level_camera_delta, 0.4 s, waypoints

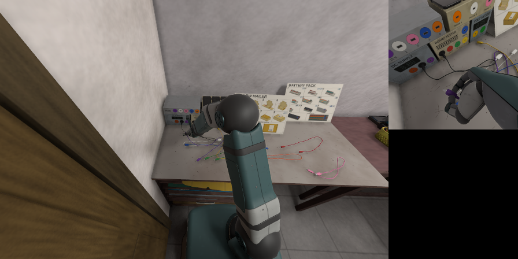R -58 671 566, -72 65 22, 65 55 52, 0, tips 18 35 106, 19 55 108, 7 45 63. Base. Camera 757, 0 74 68, 100 0 0

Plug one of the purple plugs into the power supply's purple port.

R491522580479557525500t503518489i504482488m500501501
